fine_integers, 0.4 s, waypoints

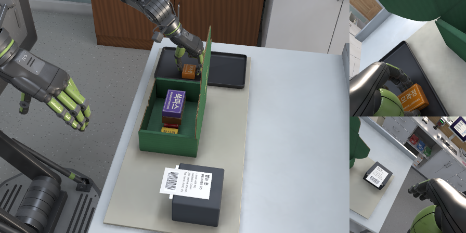R 370 -364 363, 0 0 -100, 100 0 0, 96, tips 15 -12 123, 21 106 124, 4 106 125, -13 107 122, -28 104 102. L 548 229 32, 0 0 -100, -100 1 0, 37, tips 15 -19 125, 24 -71 126, 6 -72 126, -10 -40 66, -22 -39 60. Base. Camera 676 -918 925, -11 71 -69, 99 16 1
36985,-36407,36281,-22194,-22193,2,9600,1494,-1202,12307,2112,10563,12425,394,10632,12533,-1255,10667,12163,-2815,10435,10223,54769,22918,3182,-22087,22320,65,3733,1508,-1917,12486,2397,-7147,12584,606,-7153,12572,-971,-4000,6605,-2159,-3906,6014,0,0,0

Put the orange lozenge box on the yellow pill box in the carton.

36968,-36389,36293,-22202,-22202,-2,9600,1492,-1200,12307,2112,10562,12425,393,10631,12533,-1256,10666,12164,-2816,10434,10224,54748,22947,3732,-22087,22321,66,2127,1603,-3086,12256,2297,-6726,12455,604,-6882,12545,-971,-4000,6354,-2049,-3906,5755,-5,-49,1
